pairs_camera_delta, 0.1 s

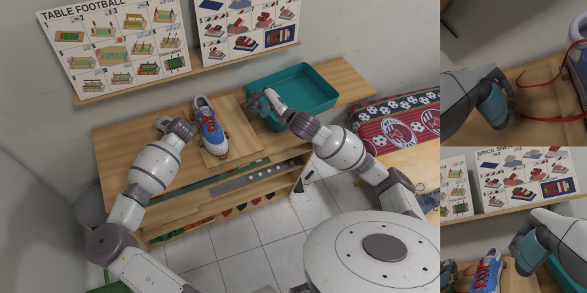R 110 -166 1102, -78 10 62, 0 -99 16, 0, tips 30 54 100, 26 60 154, 8 54 93. L -230 -51 1252, -7 43 90, 72 65 -25, 2, tips 24 -42 133, 27 -74 135, 9 -54 93. Base. Camera 1826, 0 -54 -84

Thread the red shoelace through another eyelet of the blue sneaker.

R: position x=+0 y=+0 z=+0 thumb thumb_x=+0 thumb_y=+1 thumb_z=+0 index index_x=+0 index_y=+0 index_z=+0 middle middle_x=+0 middle_y=+1 middle_z=-1 | L: position x=-8 y=-22 z=-1 rotation rx=+0.5 ry=-1.8 rz=-5.4 grip=+1 thumb thumb_x=+0 thumb_y=+0 thumb_z=+0 index index_x=+0 index_y=+0 index_z=+0 middle middle_x=+0 middle_y=+0 middle_z=+0 | base forward=+0 left=+0 turn_left=+0.0
